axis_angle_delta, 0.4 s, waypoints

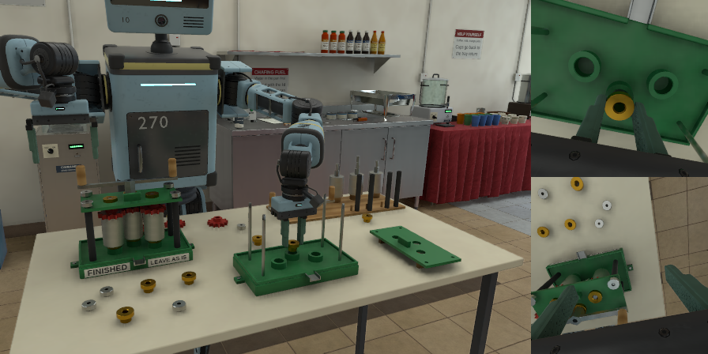R 442 -303 327, 0 1 -100, -1 -100 -1, 110. L 557 218 81, 0 0 -100, 0 -100 0, 34. Base. Camera 1473 -272 540, -88 39 -27, 40 91 1

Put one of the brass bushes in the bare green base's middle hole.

right position: 0.0 0.0 0.0
left position: -0.1 0.0 -1.3; rotation: 0.67 -0.21 -0.71 0.4; gripper: 2.4
base: 0.0 0.0 0.0
